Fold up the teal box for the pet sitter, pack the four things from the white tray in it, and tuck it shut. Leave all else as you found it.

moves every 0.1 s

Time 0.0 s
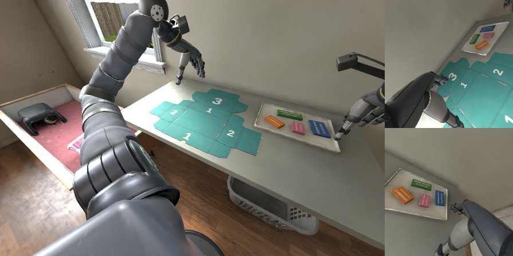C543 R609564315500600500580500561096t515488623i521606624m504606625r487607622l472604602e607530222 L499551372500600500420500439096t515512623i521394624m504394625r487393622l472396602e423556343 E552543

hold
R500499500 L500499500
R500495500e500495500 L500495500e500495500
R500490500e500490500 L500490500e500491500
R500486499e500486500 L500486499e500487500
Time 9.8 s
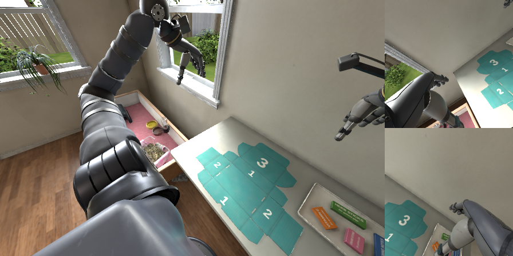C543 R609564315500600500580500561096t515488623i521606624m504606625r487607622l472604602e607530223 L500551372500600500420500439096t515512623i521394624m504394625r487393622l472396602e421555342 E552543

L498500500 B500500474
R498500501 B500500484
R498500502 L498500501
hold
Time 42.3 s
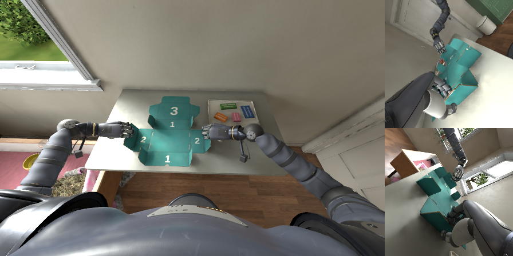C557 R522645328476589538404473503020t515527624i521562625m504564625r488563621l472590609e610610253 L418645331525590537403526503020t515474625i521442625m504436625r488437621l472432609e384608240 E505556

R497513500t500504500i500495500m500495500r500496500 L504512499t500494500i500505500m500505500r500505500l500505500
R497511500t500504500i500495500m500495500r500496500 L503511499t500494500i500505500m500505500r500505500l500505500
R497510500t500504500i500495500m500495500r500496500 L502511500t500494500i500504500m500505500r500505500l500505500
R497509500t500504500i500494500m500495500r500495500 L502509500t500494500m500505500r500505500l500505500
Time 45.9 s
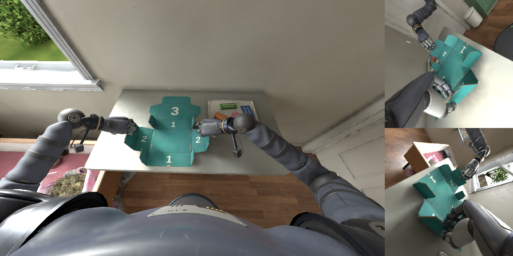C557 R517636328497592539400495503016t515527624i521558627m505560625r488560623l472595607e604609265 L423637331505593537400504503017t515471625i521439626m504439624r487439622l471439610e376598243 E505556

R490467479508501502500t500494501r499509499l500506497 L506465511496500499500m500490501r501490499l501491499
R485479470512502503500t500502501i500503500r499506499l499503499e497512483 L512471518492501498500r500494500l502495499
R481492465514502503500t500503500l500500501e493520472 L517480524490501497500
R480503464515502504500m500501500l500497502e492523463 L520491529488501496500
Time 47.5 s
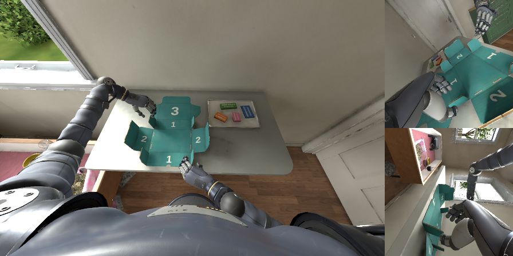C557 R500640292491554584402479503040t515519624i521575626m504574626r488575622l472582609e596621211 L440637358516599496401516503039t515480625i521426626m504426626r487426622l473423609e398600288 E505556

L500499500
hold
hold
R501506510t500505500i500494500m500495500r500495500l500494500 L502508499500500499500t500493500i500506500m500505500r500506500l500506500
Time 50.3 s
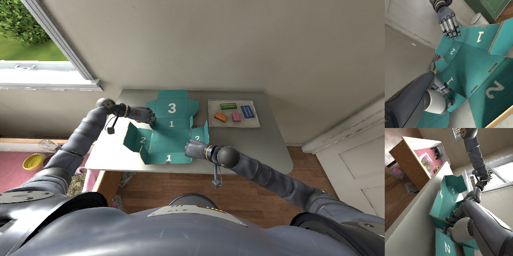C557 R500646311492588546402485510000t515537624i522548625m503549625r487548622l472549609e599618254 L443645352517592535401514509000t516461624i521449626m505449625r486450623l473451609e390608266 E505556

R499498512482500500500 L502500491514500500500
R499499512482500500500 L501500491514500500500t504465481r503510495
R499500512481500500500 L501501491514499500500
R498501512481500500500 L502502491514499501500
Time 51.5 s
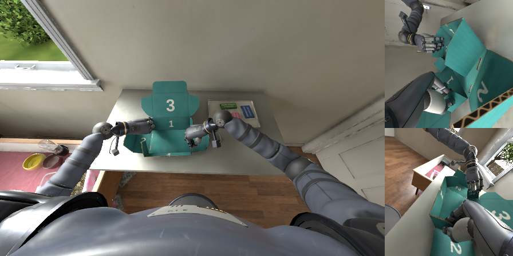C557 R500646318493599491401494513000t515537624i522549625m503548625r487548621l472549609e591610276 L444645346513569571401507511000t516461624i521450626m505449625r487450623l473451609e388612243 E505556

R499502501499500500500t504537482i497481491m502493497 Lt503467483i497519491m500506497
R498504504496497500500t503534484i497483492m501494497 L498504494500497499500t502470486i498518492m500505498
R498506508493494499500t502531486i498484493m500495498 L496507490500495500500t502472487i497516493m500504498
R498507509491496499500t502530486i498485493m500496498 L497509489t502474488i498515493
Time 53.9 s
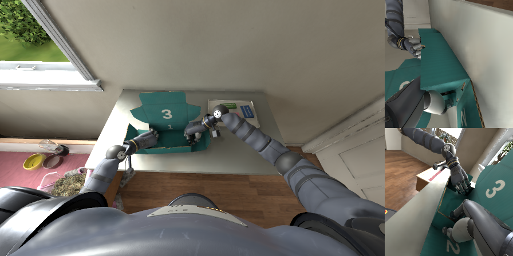C557 R499651325489597480401490508000t515535625i523550626m504550626r487548622l473550610e584610281 L445654337487561578401500484000t511461624i519449626m504449624r487450621l471450609e403622223 E505556

R500483500504500507500t500497500i500503501m500504500r500504500l501502499
R501476501505500508500t500497499i501506501m500505500r500505500l500503500
R503473502506501508500t500490499i501516500m500512500r500514500l499519501
R503473503506501509500t500483500i500522499m500516500r500524501l499519501
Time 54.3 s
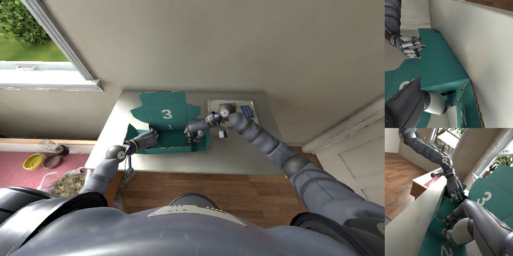C557 R499642325479597487402480507006t515532624i523553626m504554625r487553622l473552609e589610278 L445654337487561578401500484000t511461624i519449626m504449624r487449621l471450609e403622223 E505556

R503475503506500510500t500477500i499528499m500524500r500525500l500528499
R504477503505500510500t500475500i499525499m500525500r501525500l500523499
R505479504505500509500t501477500i498526499m500527500r501525499l500525496
R507482505506500509500t500479498i498525498m500527500r501524500l500521494
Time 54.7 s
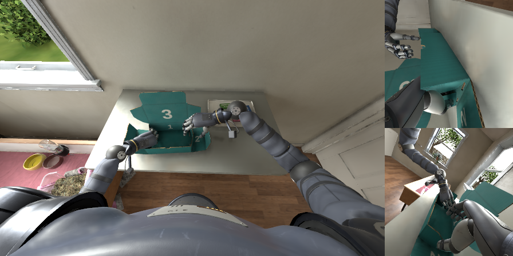C557 R501629326463593497407464505071t515501625i523588626m504586626r487588622l472589609e594611274 L445654337487561578401500484000t511461624i519449626m504449624r487450621l471450609e403622223 E505556

R508485506506500510500m500520499r500516499l500514494
R510488506506500510500m500511499r500509499l499509495
R511492507506501509500r500505499
R513495508505501509500r500503500l500502499
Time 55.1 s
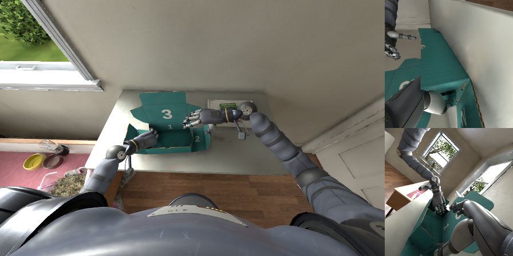C557 R506623328450586507413450501096t515489623i521606624m504606625r487605621l472604602e598612268 L445654337487561578401500484000t511461624i519449626m504449624r487450621l471450609e403622223 E505556

R516497508505500510500l500499501
R518498508504500510500
R520499508503500511500l500501500
R523501509502499511500l500501499
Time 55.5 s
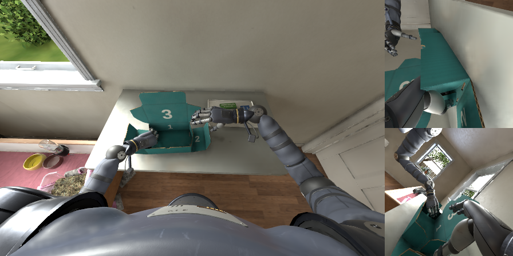C557 R512621330439578512421438497096t515488623i521606624m504606625r487607622l472603603e600614262 L445654337487561578401500484000t511461624i519449626m504449624r487450621l471450609e403622223 E505556

R525506509500499511500
R523512509498499510500
R513523507498499507500
R502530505498499505500
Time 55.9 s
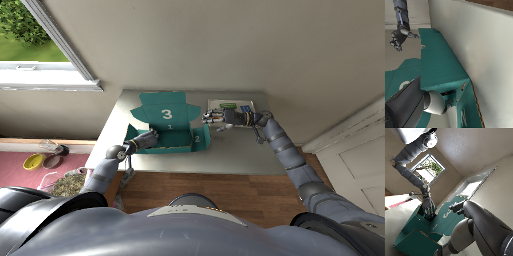C557 R523626333426566511433426496096t515488623i521606624m504606625r487607622l473601604e598617258 L445654337487561578401500484000t511461624i519449626m504449624r487450621l471450609e403622223 E505556

R493533502499499503500
R488532502e488507500
R485530501499500500500e488506501
R484526501e487507501
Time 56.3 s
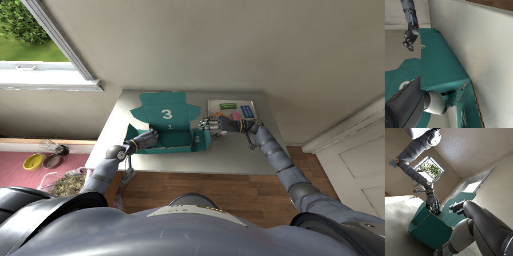C557 R519639333423563510436423496096t515488623i521606624m504606625r487607622l473601604e592621258 L445654337487561578401500484000t511461624i519449626m504449624r487450621l471450609e403622223 E505556

R485521501500500500500e488506501
R485515502
R484508502
R483502501
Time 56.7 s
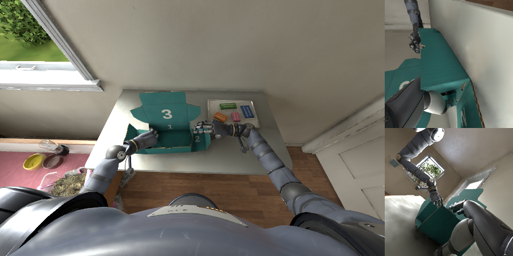C557 R514645332423563510436423496096t515488623i521606624m504606625r487607622l473601604e587623259 L445654337487561578401500484000t511461624i519449626m504449624r487450621l471450609e403622223 E505556

R485496502500501500500
R488491503501502500500
R489487503501502500500
R489485503501502500500
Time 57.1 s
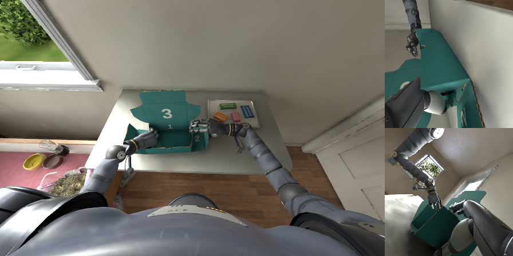C557 R508642333423563512436423497096t515486622i521606624m504606625r487607622l473601604e585624258 L445654337487561579401500484000t510461624i519449626m504449625r487449621l471450609e403621223 E505556

R488484503501501500500t500502501
R486485503501501500500t500503501
R485487503501502501500t500504501
R486489503501502501500t500505501
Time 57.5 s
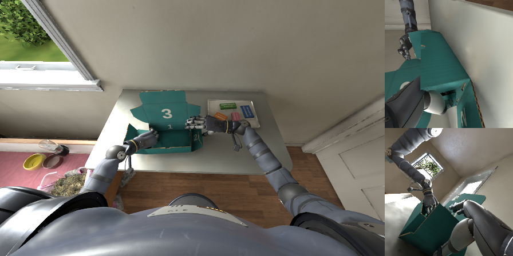C557 R504636333424563515436423497096t515485622i521606624m504606625r487607622l473602604e585624258 L445654337487561578401500484000t510462624i519449626m504449625r487450621l472450609e403621223 E505556

R490494503501501500500
Rt500504501
hold
Rt499503500
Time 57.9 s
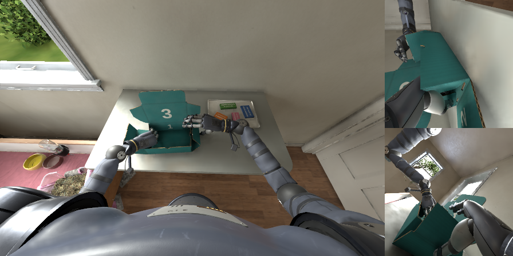C557 R501633333424563517436423497096t516488623i521606624m504606625r487607622l473602604e584624258 L445654337487561578401500484000t510462624i519449626m504449625r487450621l472450609e403622223 E505556

hold
Rt499505501i500499500m500499500r500499500l499500500
R495500503t499506502i500491501m500490500r500491500l500491504
R490497503500501500500i500487501m500487500r500488500l500489505
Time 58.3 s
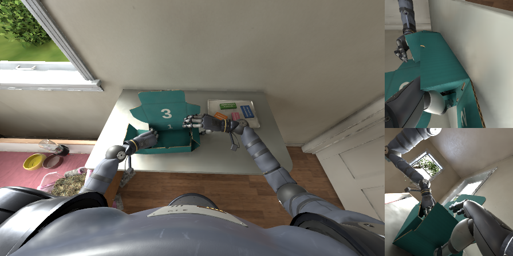C557 R500633333424563517436423497096t516490623i521603625m504604625r487604622l473598605e584624258 L445654337487561578401500484000t510462624i519449626m504449625r488450621l472451609e403621223 E505556

R485497503501501500500i500486500m500487500r500489500l500488504
R483499502501501500500t499504501i500487500m500488500r500489500l499487501e495501502
R485500503501501500500i500487500m500488500r500488500
R489501503501501500500t499502500i500487500m500488500r500488500
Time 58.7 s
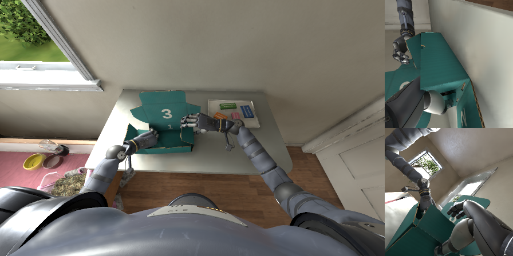C557 R495631333424562519436423497077t516493624i521585625m504586625r488588622l473580610e582625259 L445654337487561578401499484000t510462624i519449626m504449625r488450621l472450609e403622223 E505556

R493502503501502500500i500494500m500490500r500488500l500499499
R496503504502503500500i500496500m500495500r500495500
R498503504503503500500t499504501i500499500m500501500r500493500l500497500
R499503503504504500500t499510502i500497500m500501500
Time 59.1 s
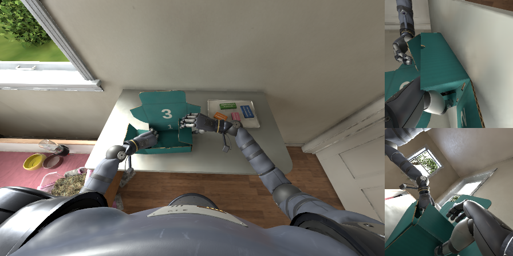C557 R493632334425562524436423497069t516494624i521577625m504578625r488578622l473578609e581625258 L445654337487561578401499484000t510462624i519449626m504449625r488450621l472450609e403622223 E505556

R499504503504505501500
R499504503504505501500t500509501i500497500m500498500r500498500l500499500
R499503503504505500500m500499500l500499500
R499504503503505500500t500505500i500498500m500499500r500499500
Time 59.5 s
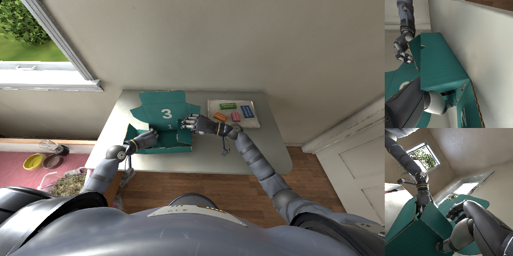C557 R494633335427559534436423497059t516501625i521574625m504578625r488574622l472576609e580627253 L445654337487561578401499484000t510462624i519449626m504449625r488450621l472450609e403622223 E505556

R499504504503504500500t499505500i500498500m500498500r500498500l500498500
R499504503504504500500i500498500r500498500l500498500
R499503503504505500500t499504500i500498500m500498500r500498500l500497500
R499504503504505500500t500504500i500497500m500497500r500497500l500497500
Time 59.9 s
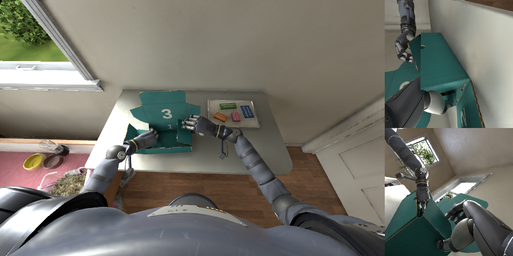C557 R495634335429557542436423497054t515505625i521572625m504576625r488572622l473574609e579629249 L445654337487561578401499484000t510462624i519449626m504449625r488450621l472450609e403622223 E505556

R499504503504504500500t500504500
R499504503503504500500t500504500i500497500m500497500r500497500l500497500
R499504503503505500500t500505500i500497500m500497500r500497500l500497500
R499504503504505501500t500505500i500496500m500496500r500496500l500496500
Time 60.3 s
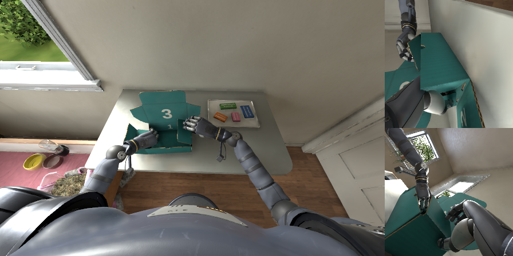C557 R495635336433554550436423497047t515508625i521568625m504572625r488568622l473570609e577630245 L445654337487561578401499484000t510462624i519449626m504449625r488450621l472450609e404622223 E505556

R499504503504505501500t500505499i500496499r500496500l500496500
R499504504504505500500t500506499i500495499m500495499r500495500l500495500
Rt499508499i500510500m500506500r500511500l500511500
R498502503501501500500t499508499i500512501r500510500
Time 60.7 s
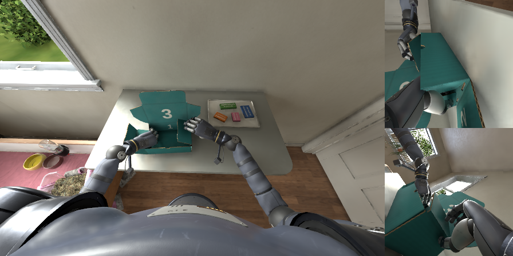C557 R496636337436551557436423496038t515513624i521564624m504568625r488564622l473566609e575631242 L445654337487561578401499484000t510462624i519449626m504449625r488450621l472450609e404622223 E505556

Rt500507500r500510500
R498501502t500506500r500505500
hold
hold
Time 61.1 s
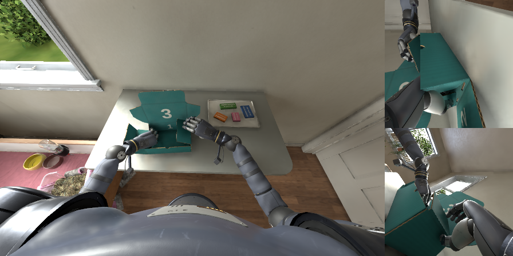C557 R496636337436550558436423496043t514518624i521576625m504576625r488576622l473578609e575631241 L445654337487561578401500484000t510462624i519449626m504449625r488450621l472451609e403622223 E505556

R497503503500500495500i500495500m500495500r500494500l500495500
R496505503501501490500t501502500i500488500m500488500r500487500l500488500
R495506503502501486500i500491500m500492500r500491500l500492500
R494507503502501483500t501509499i500500499m500502500r500499499l500499500
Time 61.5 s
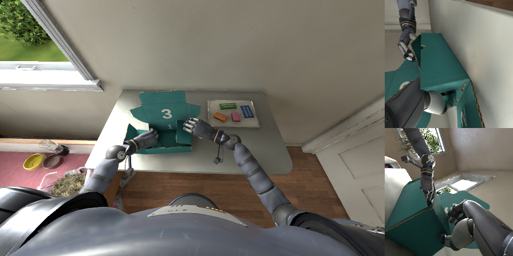C557 R495637337443557559427432496033t514519624i521567626m504567625r487567622l473569609e579630244 L445654337487561578401499484000t510462624i519449626m504449625r488450621l472451609e403622223 E505556

R494508503502502482500
R494509502503502482500t501511499i500499500m500501500r500499500l500498500
R494509502504501482500t502507500i500496500
R493511502504501482500
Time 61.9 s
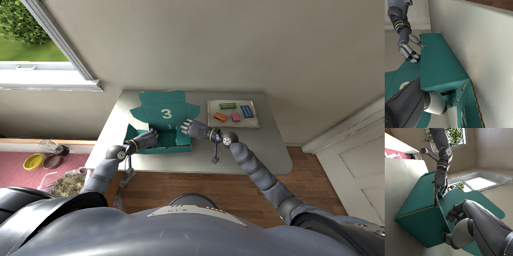C557 R495640337463567564411455495029t513525624i521569625m504570625r487567622l473569609e582628249 L445654337487561578401499484000t510462624i519449626m504449625r488450621l472451609e403622223 E505556

R493511503503501482500
R494512503503501482500t504506499i500498499
R495512502503501482500t504509498i500496499m500498499r500499500l500499500
R496512502504501484500t504510498r500498500l500498500
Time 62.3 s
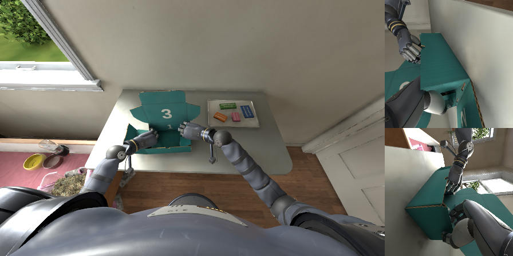C557 R494643338480570568403477495027t513525624i521566624m504569625r488566622l473568609e576629251 L445654337487561578401499484000t510462624i519449626m504449625r488450621l472451609e403622223 E505556

R496512502503500486500t504510498m500498499
R497512502502500488500t504511498i500497500m500498500
R498510502501500492500t503512498r500499500
R498510501499499496500t503512497i500496499m500498500l500499500
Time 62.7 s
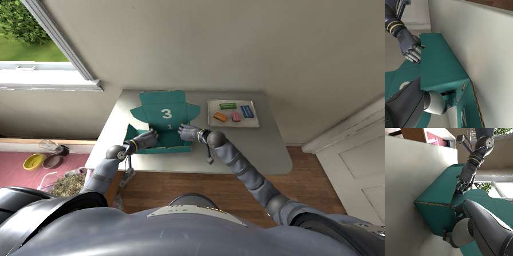C557 R495646338495568573400498495021t514529624i521563624m504566624r488564622l473566609e573630251 L445654337487561578401499484000t510462624i519449626m504449625r488450621l472451609e403622223 E505556

Rt503513497i500495499m500497500r500498500l500498500
Rt504515496i500494498
R497507501499500499500t504516496i500493498m500498499
Rt505517495i500492498m500498499r500499500l500499500
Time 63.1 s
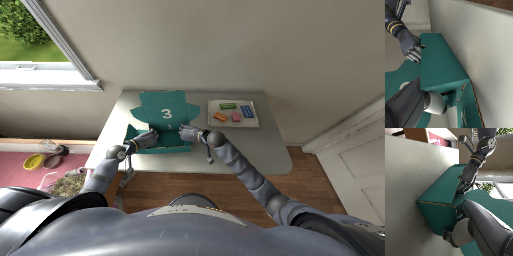C557 R495647338496568573400499495018t513530624i520563624m504563624r488562622l473564609e573630252 L445654337487561578401499484000t510462624i519449626m504449625r488450621l472451609e403622223 E505556

Rt505518495m500498499
Rt505519494i500491498
Rt505520494
R497509501t505521493i500490497m500499500 L499514501t508470486i500519492m500506497
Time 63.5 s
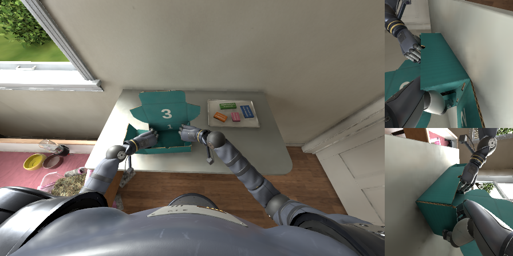C557 R495647338496568573400499495016t513530624i520562624m504561623r488562622l473564609e573630252 L445654337487561578401499484000t510462624i519449626m504449625r488450621l472451609e403622223 E505556

R498512501t505522493 L499512501t508468484i500520491m500507496
R498514501t506523492i500490497m500499500 L500510501r501503499
R498516501t507523492i500489497m500499500 L500508501t508467484
R498517501t506525491i500490497 L500507501
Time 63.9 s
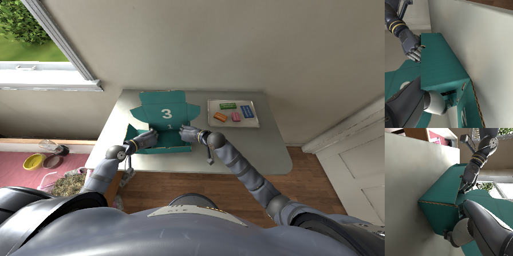C557 R495648338496568574400499495013t512532623i520560624m504560623r488562622l473564609e574630251 L445654337487560579401500484000t511462624i522450626m503449624r488450621l473450609e403621223 E505556

R498517501t506526490m500499499 L500506501
R498515500t506526490i500491497m500499499 L500505501
R497513500t507526489i500490496m500498499
Rt508526489
